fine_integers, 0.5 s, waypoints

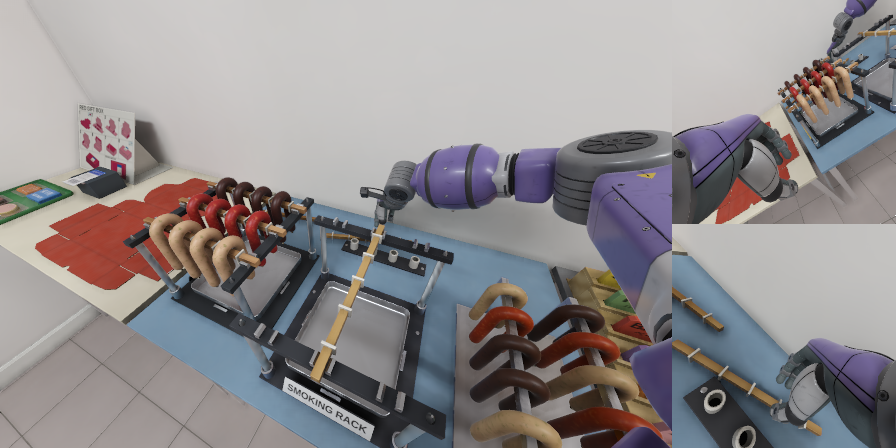R 602 -348 861, -9 10 -99, 87 -48 -12, 29, tips 15 25 125, 24 68 126, 7 69 125, -10 40 66. L 508 404 1118, 0 0 -100, -71 71 0, 30, tips 15 -24 125, 24 -69 125, 6 -69 125, -10 -40 66. Base. Camera 169 -31 1314, 71 -28 -65, -37 -93 0
60151,-34847,86102,-25984,-15262,409,2871,1496,2471,12460,2399,6811,12554,667,6873,12519,-998,4012,6601,50798,40408,111752,12022,-28992,-18,3001,1469,-2421,12464,2386,-6927,12520,634,-6916,12533,-995,-4005,6559,0,0,0

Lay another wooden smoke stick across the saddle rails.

60682,-33837,84697,-26312,-15360,784,2877,1487,2485,12459,2397,6817,12552,673,6898,12558,-997,4012,6612,50760,40383,111797,12025,-28998,-7,3004,1474,-2429,12464,2385,-6875,12526,630,-6885,12534,-993,-4004,6569,-14,3,-4
